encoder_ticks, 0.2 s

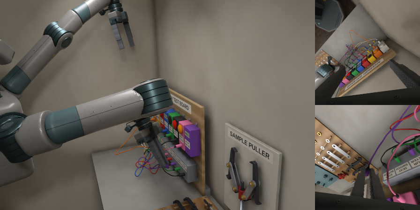R joints 110 39 -120 118 -100 92 -33, 573 -316 1022, 16 -45 -88, 95 32 1, 13. L joints 137 -16 136 26 57 111 127, 697 87 1486, 13 -19 -97, 82 57 0, 128. Torso joints 751. Base. Camera -49 -1100 1572, 59 76 -28, 78 -62 -6
3305,2496,684,3385,914,3090,1674,13,3609,1868,3590,2344,2698,3313,3491,128,751,0,0,2048

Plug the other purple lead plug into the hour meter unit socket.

3359,2580,687,3442,865,3051,1442,0,3608,1868,3590,2344,2698,3312,3491,128,751,0,0,2048
